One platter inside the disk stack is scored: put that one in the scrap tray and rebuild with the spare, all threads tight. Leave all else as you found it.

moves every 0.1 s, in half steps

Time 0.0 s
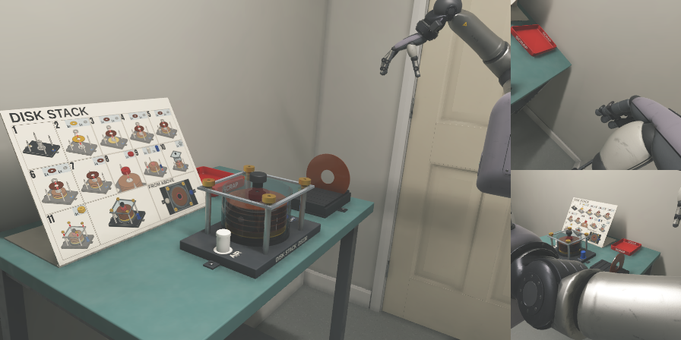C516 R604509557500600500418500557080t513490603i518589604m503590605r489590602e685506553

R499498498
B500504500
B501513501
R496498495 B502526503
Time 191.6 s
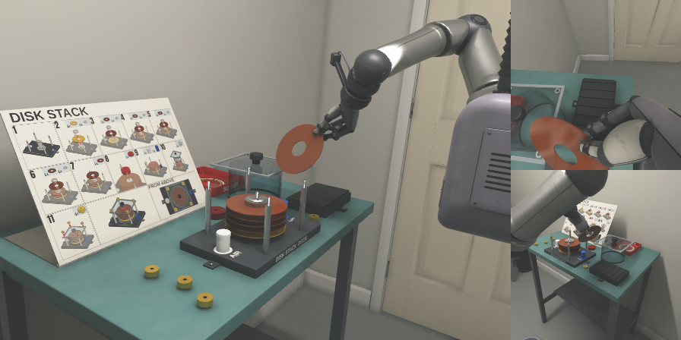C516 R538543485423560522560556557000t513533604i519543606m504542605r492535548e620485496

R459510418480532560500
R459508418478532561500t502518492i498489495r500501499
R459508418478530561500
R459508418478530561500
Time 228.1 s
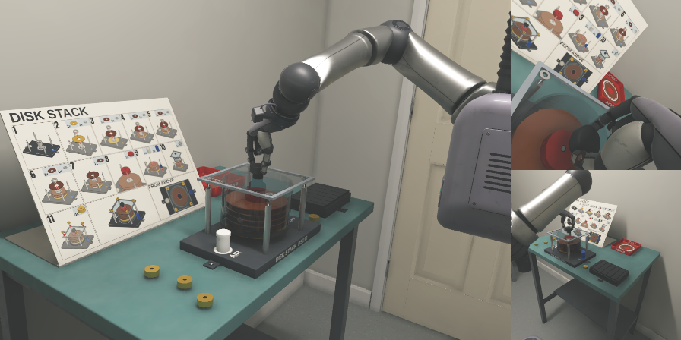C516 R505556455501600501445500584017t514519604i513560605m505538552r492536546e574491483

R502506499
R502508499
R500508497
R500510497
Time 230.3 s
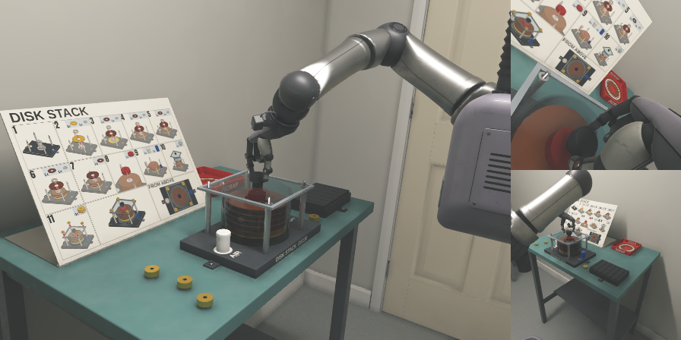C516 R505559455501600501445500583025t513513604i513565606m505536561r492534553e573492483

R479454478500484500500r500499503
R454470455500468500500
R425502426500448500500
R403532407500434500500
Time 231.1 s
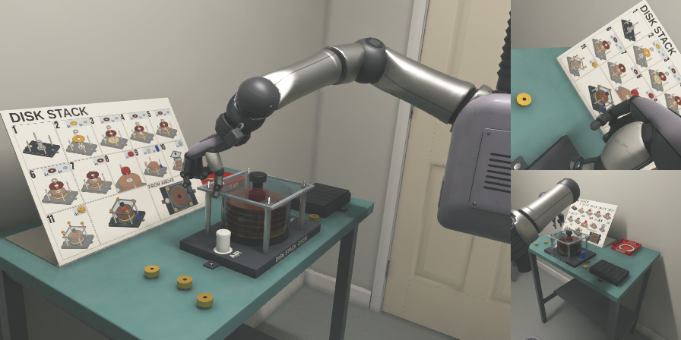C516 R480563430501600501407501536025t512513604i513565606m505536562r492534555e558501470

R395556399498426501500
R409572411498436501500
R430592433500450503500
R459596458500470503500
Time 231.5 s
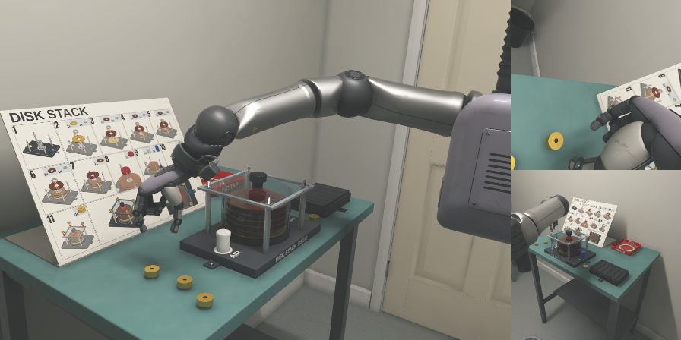C516 R462577413501600501400501495025t512513604i513565606m505536562r492534555e549518456

R480582480500484503500
R495554494
hold
hold
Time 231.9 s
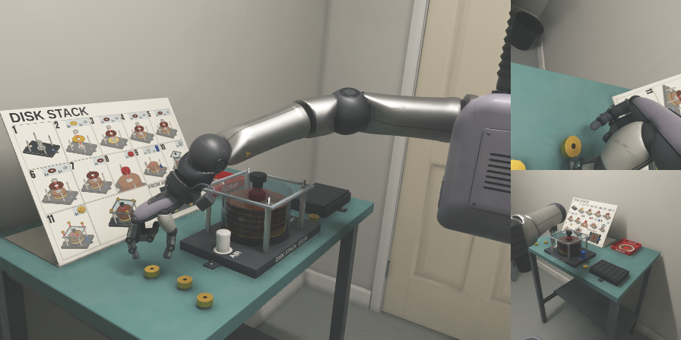C516 R461586412500600500400500490025t512513604i513565606m505536562r492534555e547526452

hold
R502500499
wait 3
R501500502
hold
hold
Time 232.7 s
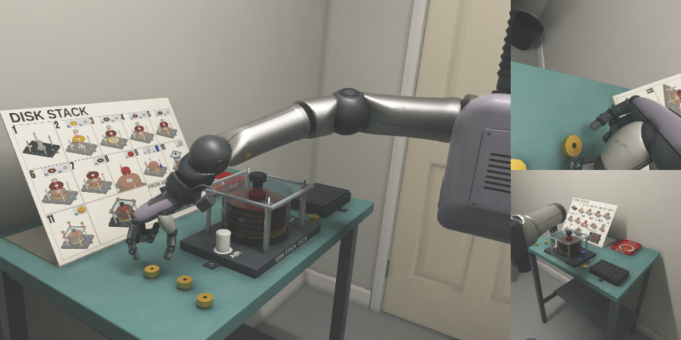C516 R461587412500600500400500491025t512513604i513565606m505536562r492534555e547526453

hold
R502506499t500504500i499496500
R502514499i500496500
R502526499t501512498i501488498m500500498r500500498
R502532499t500502500i500497500m500501500r499500500
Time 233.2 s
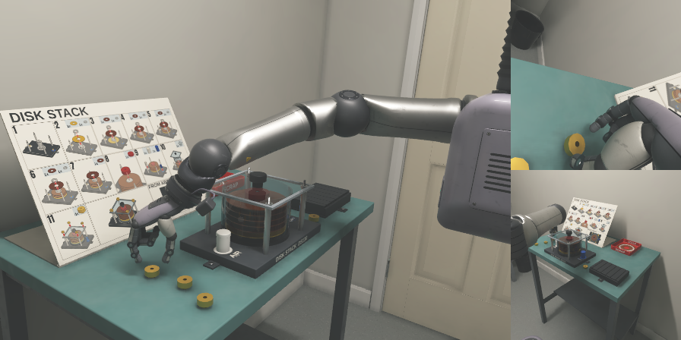C516 R461589412500600500400500491018t513518604i513560605m505536562r492534555e547527452

R502530499t501510499i501489498m500500499r500500499
R502524499t499497501i499504501m500500501r500500501
R502514499t500497501
Rt499495501i499507501
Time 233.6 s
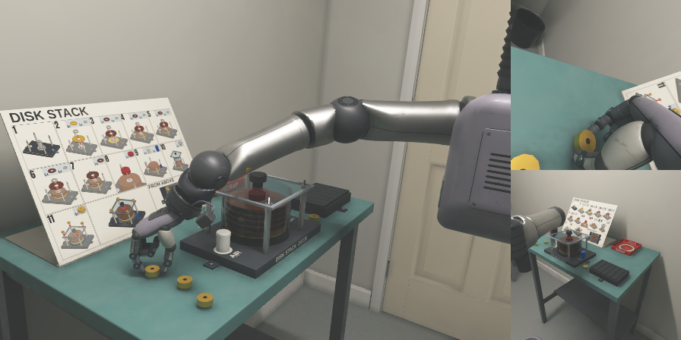C516 R461594412500600500400500491015t513520604i513558605m506536562r492534555e547530451

Rt500497500i500503500
Rt500499500
hold
Rt500506500i500495500
hold
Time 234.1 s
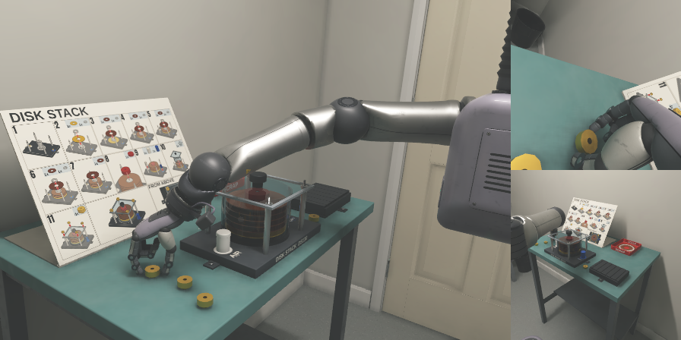C516 R461594412500600500400500491019t512517605i513561605m506536562r492534555e547530451

Rt500506500i500495500
Rt500505500i500494500
Rt500499500i500496500
Rt501505499i501494499
Rt501511497i502490497m500500498r500500498
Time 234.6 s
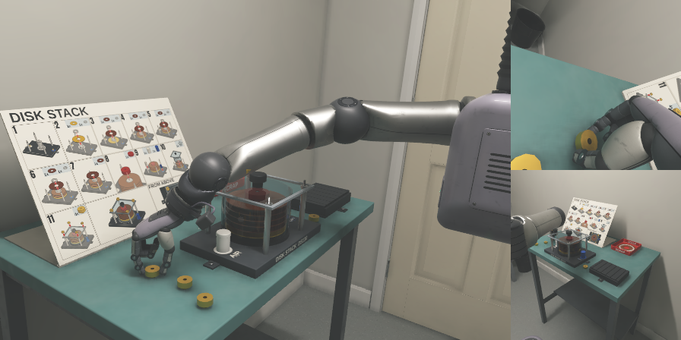C516 R461594412500600500400500491012t512522605i513555606m506536562r492534555e547530451

Rt501516495i502487495m500500497
R500496500r500500497
R500484500t501516495i501486495m500500497
R501466502i502485496m500500497r500500498
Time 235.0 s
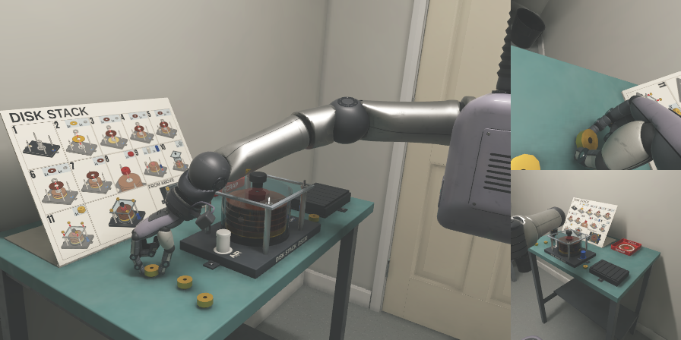C516 R461594412500600500400500491009t512524604i513555605m506536559r492534552e547530451

R510440513r500500498
R520420533500502500500
R534408559m500500497r500500498
R547406583
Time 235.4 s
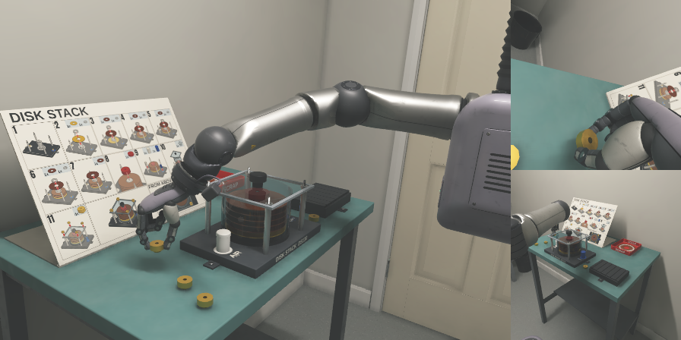C516 R463582417500600500400500491009t512524604i513555606m506536556r492534550e549521459

R555406597500504500500r500501498
R557406600
R557406600499504498500t502514496m500501499r500501498e568450591
R557412597e571462585
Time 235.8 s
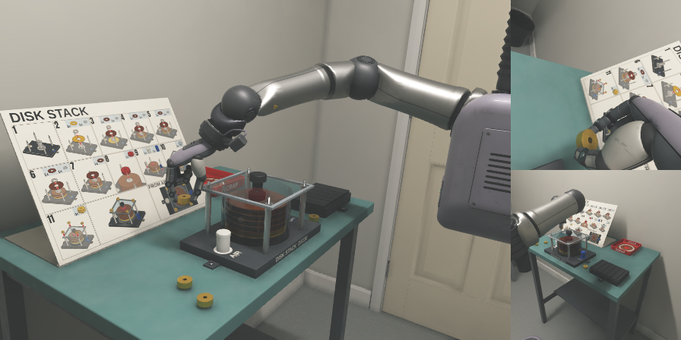C516 R473565435499600500400499493009t512524604i513555606m506537554r492535548e559509477

R553430591499502498500
R545454577500502500500
R529490548i502485495r500501499
R513516520
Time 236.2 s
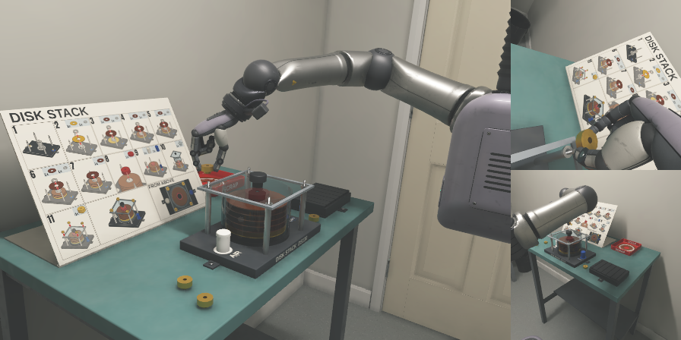C516 R480556449499600499400499495010t513524604i513555606m506538553r492535547e569506488

R502522503
hold
hold
hold
R500500497
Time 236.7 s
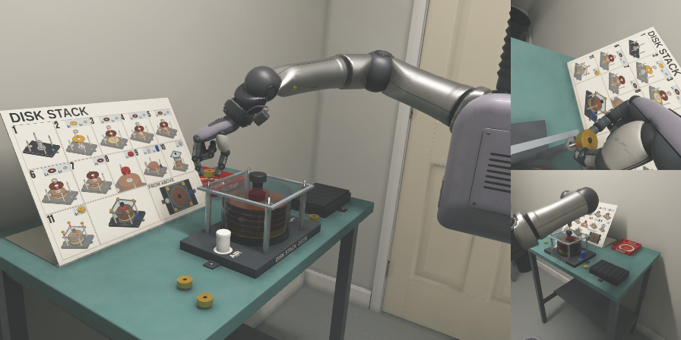C516 R481559450500600500400500495010t513524604i512555605m506537553r492536547e570507488

R500504497
R500506497
R500506497
R500504497
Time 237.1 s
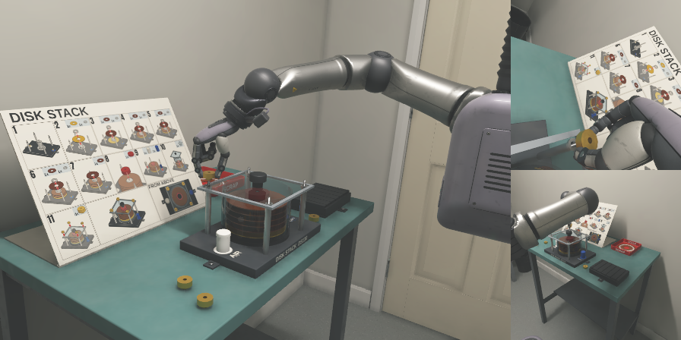C516 R481560450500600500400500495010t513524604i512555605m506537553r492536547e569507488

R500506497
R500508497
R500510497
R502510499
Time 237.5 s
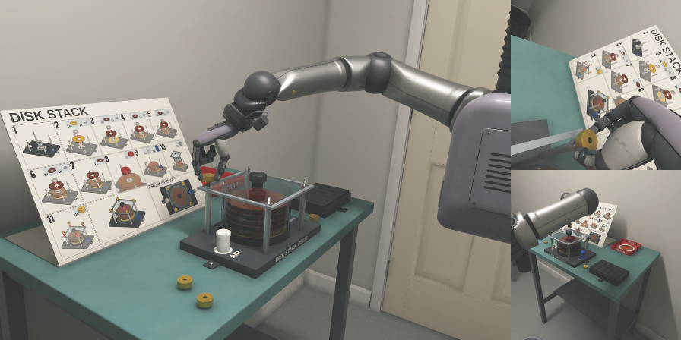C516 R480562449500600500400500495010t513524604i512555605m506537553r492536547e569508488

R502508499t500514496
R502506499
hold
hold
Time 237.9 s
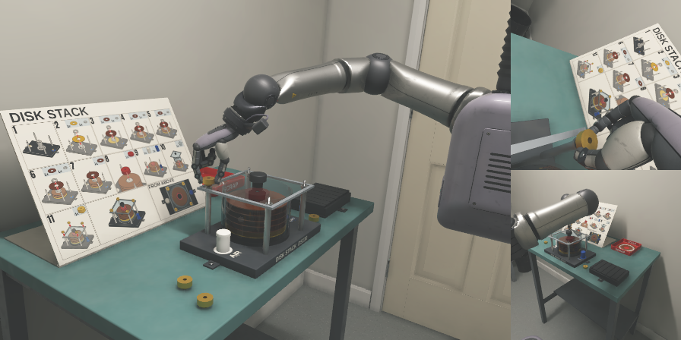C516 R481563449500600500400500495010t513524604i512555605m506537553r492536547e569508489

hold
Rt500507498i501492498
Rt501500500i500499500
Rt500498500i500501500
Rt500497500i500503500
Rt500496500i500504500
Rt500496500i500505500m500499502r500499502
Ri500503500m500500505r500499504
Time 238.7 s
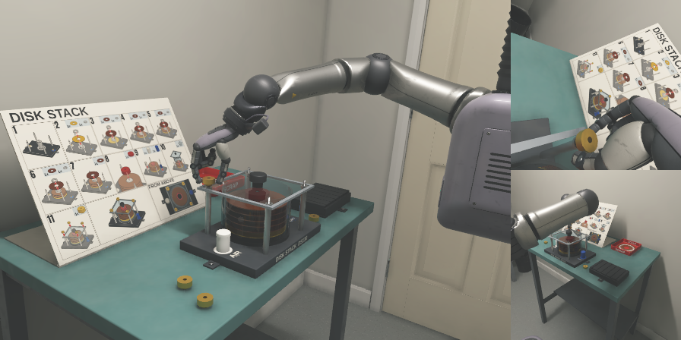C516 R481563450500600500400500495017t513519604i512561606m506537554r492535547e569508489

Rm500499506r500500505
Rm500499506r500499505
Rm500500504r500499505
R510498510m500500503
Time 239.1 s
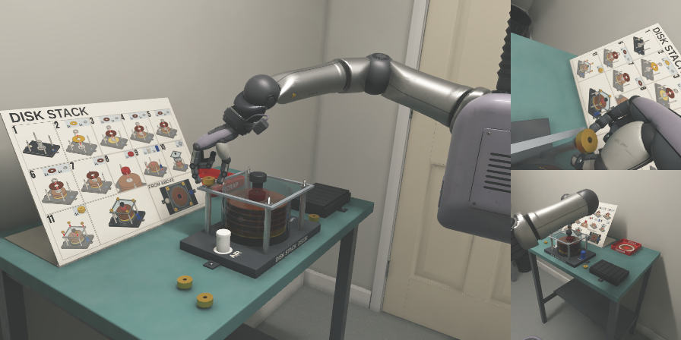C516 R481563450500600500400500495018t513518604i512561606m506536560r492534553e569508489

R530496533
R545496534r500500501
R551496512
R538498471
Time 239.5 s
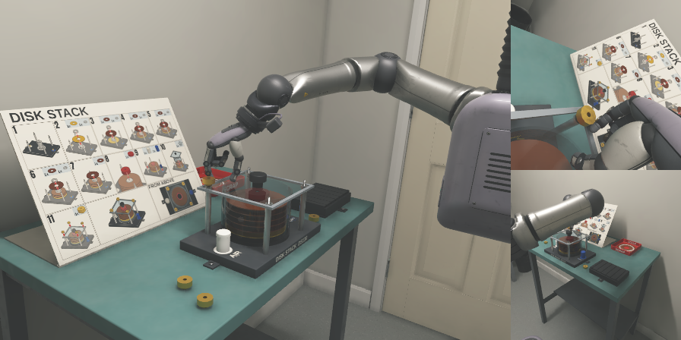C516 R488563454499600500400499495019t513518604i512562606m506536562r492534555e575507493

R517498440
R493500433
R470502447
R460502493502500499500i500506500
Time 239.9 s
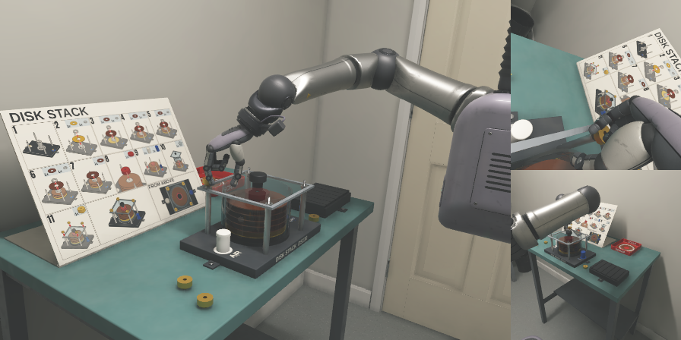C516 R486563445500600500400500495018t513518604i512560605m506536562r492534555e572506490

R468502541i500503500
R494498562i500501500
R520498560
R539500529i499494499
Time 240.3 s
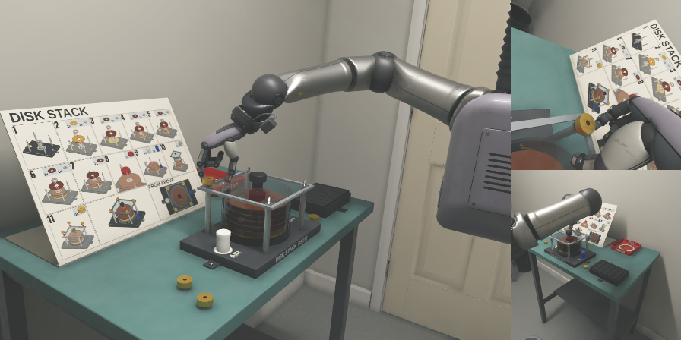C516 R485563454500600500400500495020t513518604i512564606m506536562r492534555e573507492

R540498480i500493499
R522498446i500498500
R496500431e472498476
R475500446
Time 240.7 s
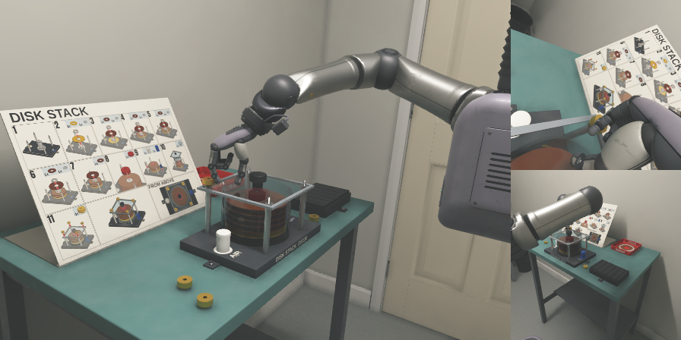C516 R489563447499600500400499495016t513517604i513557605m506536562r492534555e574506492

R459502486i500506501
R467500532i500503500
R488500561i500501500
R514498562
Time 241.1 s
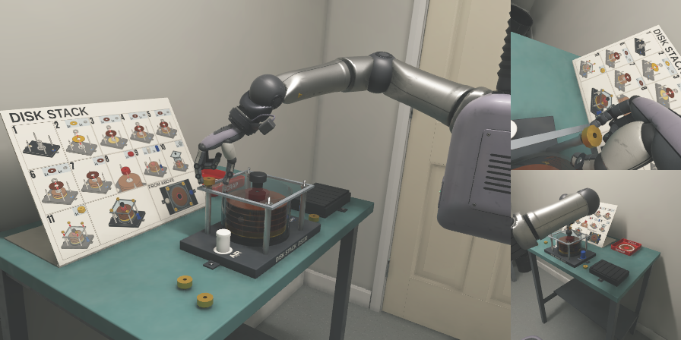C516 R483563451500600500400500495021t513518604i513567606m506536562r492534555e571508490

R535500541
R542498493i500493499
R529498448i500497500
R503498433i500499500
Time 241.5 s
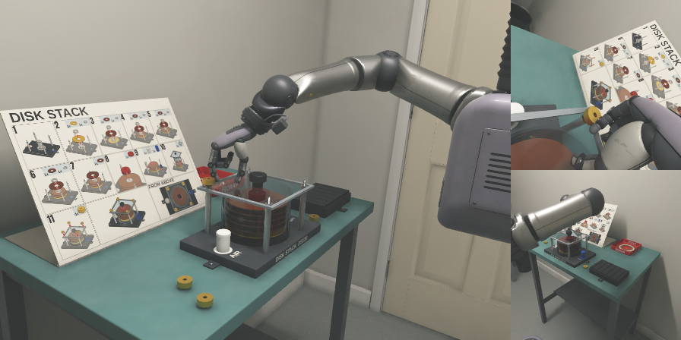C516 R490563451499600500400499496017t513517604i512557605m506536562r492534555e575507493

R477500440
R460502477i500505501
R462502526
R483500555i500501500
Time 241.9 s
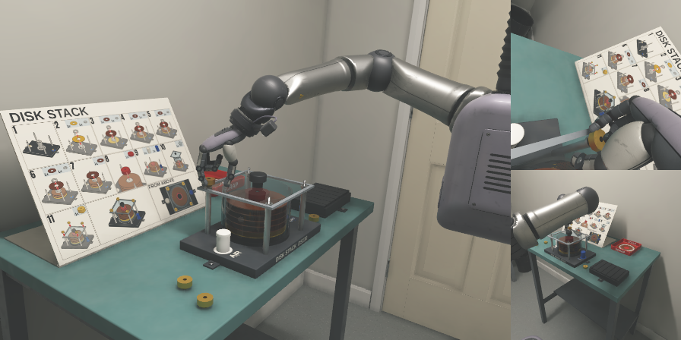C516 R484563447500600500400500494019t513518604i514562606m506536562r492534555e570507489

R511498564
R532500546
R544498502i499493499
R532496459i500497500
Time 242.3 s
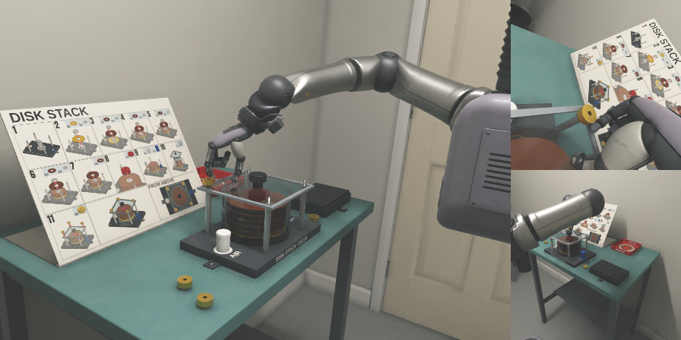C516 R489563453500600500400500495018t513517604i512561605m506536562r492534555e575507493

R509498431i500499500
R483500438
R463502468i500505501
R461502514
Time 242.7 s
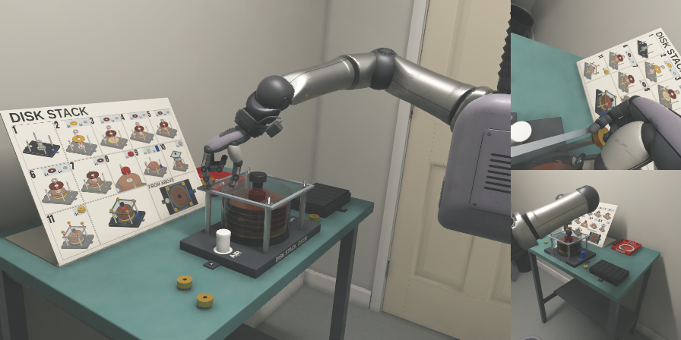C516 R486563445500600500400500495018t513517604i513561605m506536562r492534555e571506489

R478500554i500501500e505520514
R504498562
R528500554
R541500512i499493499
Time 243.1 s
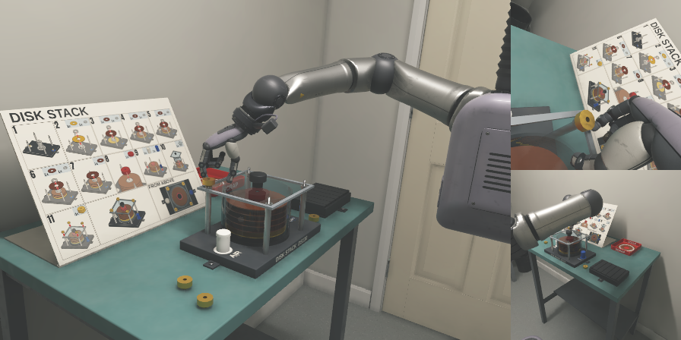C516 R486563454500600500400500495019t513518604i512563605m506536562r492534555e573508492

R535498464
R513498438i500499500
R487500432
R463500460
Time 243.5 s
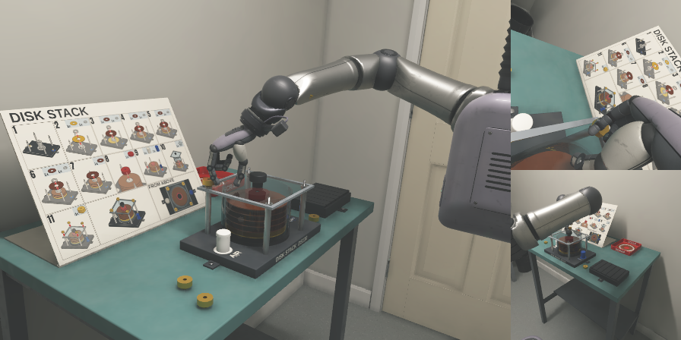C516 R488563446499600500400499495017t513517604i513558605m506536562r492534555e573506491

R445502506i500506501
R452500533i500502500
R473498528
R491498512
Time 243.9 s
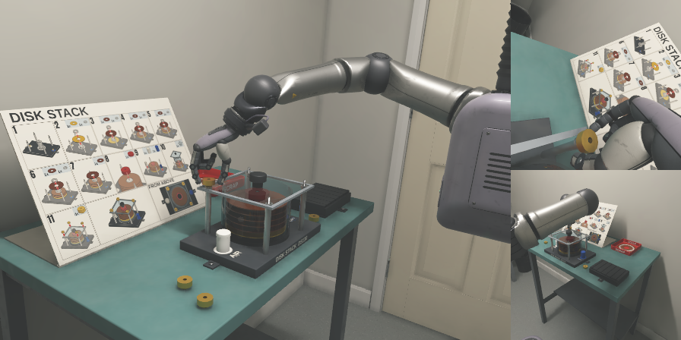C516 R481563450500600500400500495018t513517604i513561605m506536562r492534555e569508488

hold
hold
hold
R521498522
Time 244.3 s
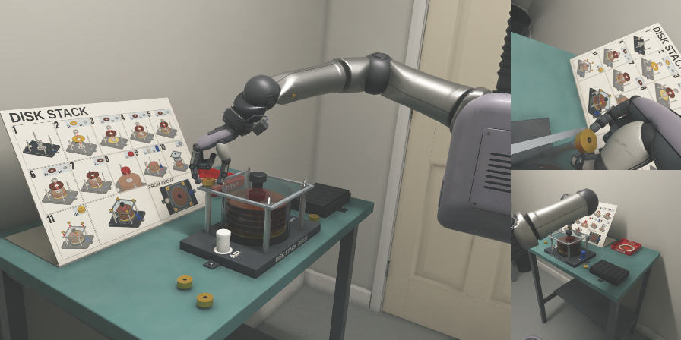C516 R481563450500600500400500495018t513517604i513561605m506536562r492534555e569508488

R539498538
R550498527
R548498494i500498500
R530498453
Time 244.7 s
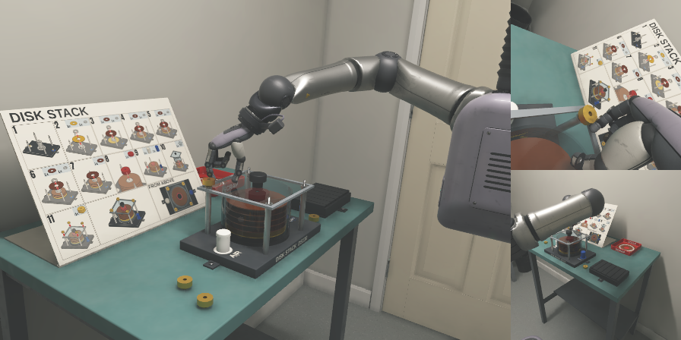C516 R489563453499600500400499495019t513517604i512561605m506536562r492534555e575507493

R507500432e477496480
R482500439
R462502469i500505501
R462502519
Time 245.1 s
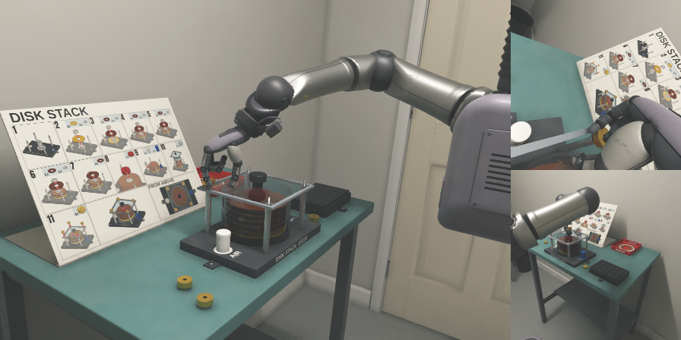C516 R485563445500600500400500495018t513517604i513560605m506536562r492534555e571507490

R479500556
R507498562
R529500553
R542500506i499493499
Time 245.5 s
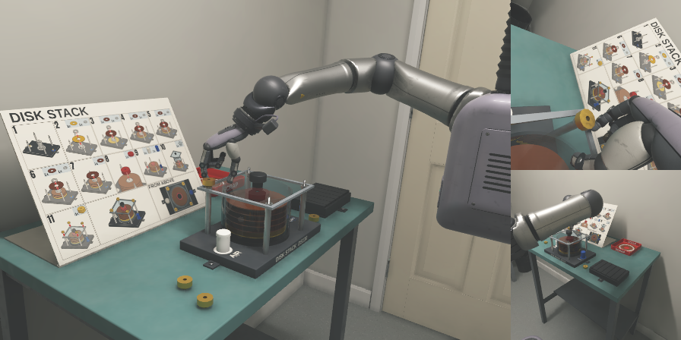C516 R486564455500600500400500495019t513518604i512563606m506536562r492534555e574508493

R536496461
R509498436i500499500
R485500434
R465500466
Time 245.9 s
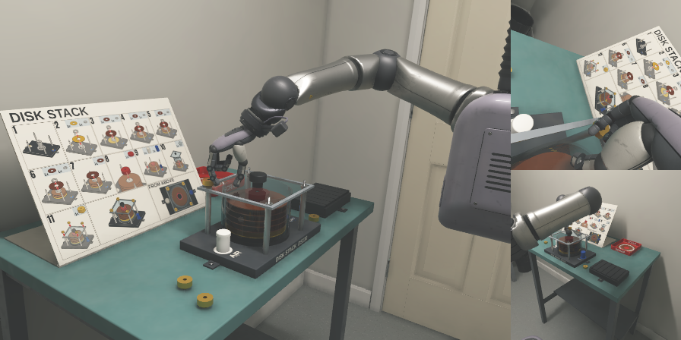C516 R488563446499600500400499495017t513517604i513558605m506536562r492534555e573506491

R459502508i500506501
R477500550i500502500
R502500566
R525500554
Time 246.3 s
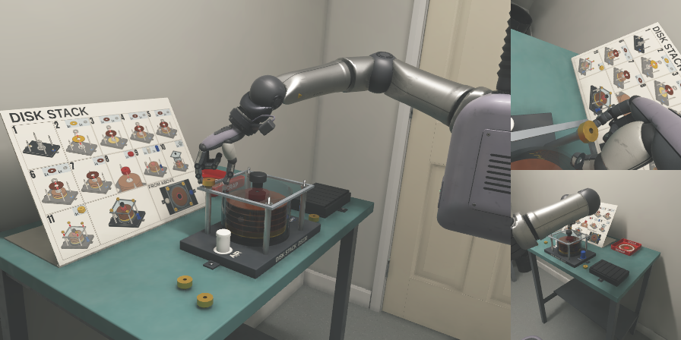C516 R484563452500600500400500495022t513517604i513567606m506536562r492534555e572508491

R542500519i499493499
R534496469i500495499
R516498438i500498500
R489500436e468500474
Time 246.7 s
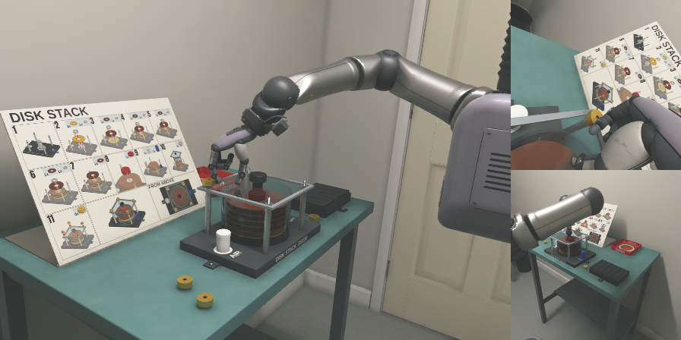C516 R490563449499600500400499496016t513517604i512557604m506536562r492534555e575506493

R468500454
R461502502i500505501
R470500543
R497500562
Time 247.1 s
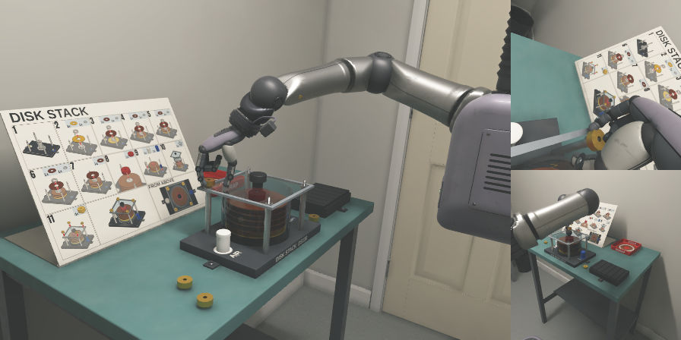C516 R483563448500600500400500494020t513517604i514564606m506536562r492534555e570508490

R521500562
R539500526i499494499
R542498479i500493499
R520496443i500498500
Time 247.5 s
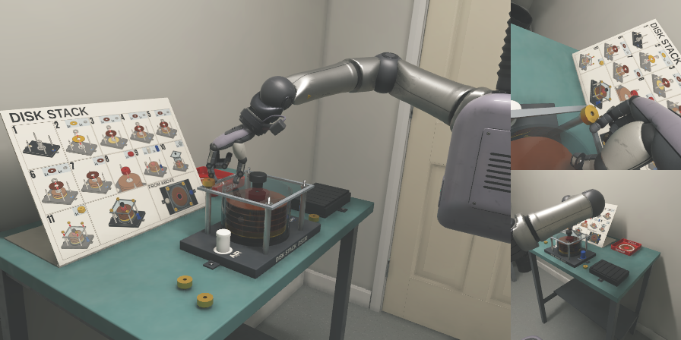C516 R489564453500600500400500495018t513517604i512561605m506536562r492534555e575508494

R496498431
R473500450
R459502488i500506501
R469502538i500502500
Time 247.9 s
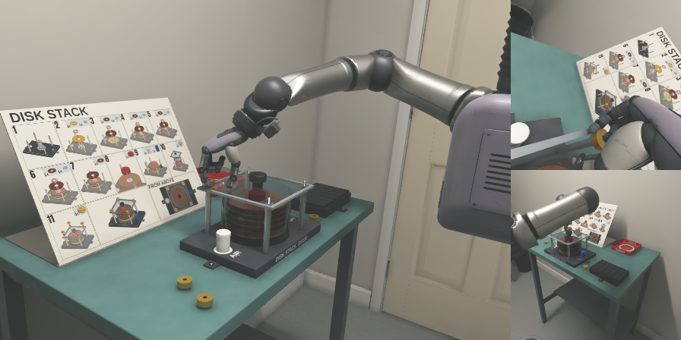C516 R485564446500600500400500495018t513517604i513561605m506536562r492534555e571507489

R490500567
R516498565
R537500543
R541498485i500494499
